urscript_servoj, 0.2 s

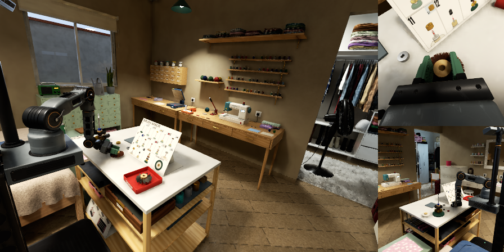R joints -38 69 115 -107 70 4, 451 89 829, 75 -56 -36, -60 -80 0, 38. Torso joints 590. Base. Camera -70 -1037 1428, 72 62 -31, 67 -74 8
servoj([-0.6604, 1.2005, 2.0100, -1.8592, 1.2265, 0.0736])
rq_move(152)
set_torso([0.590])
set_base([0.000, 0.000, 0.0000])

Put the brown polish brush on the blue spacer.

rq_move(255)
set_base([0.000, 0.000, -0.0004])
